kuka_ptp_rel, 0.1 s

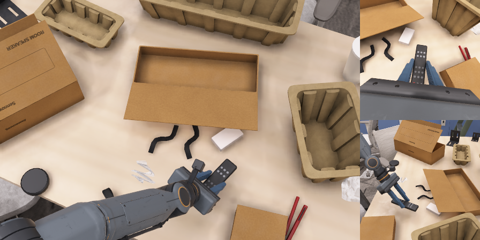R joints 25 16 127 119 4 57, 652 -240 68, 59 -21 -78, -33 -94 0, 41. Torso joints 461. Camera 231 -352 1287, 41 20 -89, 41 -91 -2

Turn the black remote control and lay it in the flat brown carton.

PTP_REL {A1 0.05, A2 0.04, A3 -0.65, A4 -9.20, A5 0.04, A6 9.18}
GRIP(31.6)
